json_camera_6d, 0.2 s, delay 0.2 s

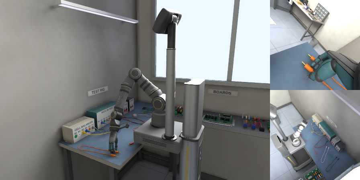R -127 380 1095, 12 97 21, -36 24 -90, 19, tips 13 24 105, 18 55 105, 4 55 105. Base. Camera 625, -2 -98 -22
{"arm": {"position": [-0.127, 0.380, 1.095], "rotation": [0.926, -0.039, -0.376, -0.357, 0.236, -0.904], "gripper": 0.019, "thumb": [0.013, 0.024, 0.105], "index": [0.018, 0.055, 0.105], "middle": [0.004, 0.055, 0.105]}, "base": [0.000, 0.000, 0.000]}

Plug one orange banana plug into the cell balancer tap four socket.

{"arm": {"position": [-0.127, 0.388, 1.097], "rotation": [0.925, -0.038, -0.377, -0.358, 0.236, -0.903], "gripper": 0.016, "thumb": [0.013, 0.026, 0.105], "index": [0.018, 0.052, 0.105], "middle": [0.004, 0.054, 0.106]}, "base": [0.000, 0.000, 0.000]}
